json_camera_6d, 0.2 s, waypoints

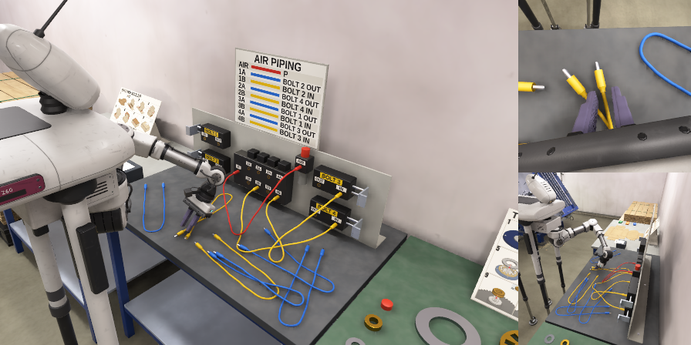R -272 200 1407, -52 84 14, -75 -53 39, 21. Base. Camera 1705, 4 -89 -46
{"arm": {"position": [-0.272, 0.200, 1.407], "rotation": [-0.401, -0.096, -0.911, -0.754, -0.530, 0.388], "gripper": 0.021}, "base": [0.000, 0.000, 0.000]}

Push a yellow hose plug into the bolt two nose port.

{"arm": {"position": [-0.278, 0.211, 1.402], "rotation": [-0.476, -0.134, -0.869, -0.787, -0.376, 0.489], "gripper": 0.023}, "base": [0.000, 0.000, 0.000]}
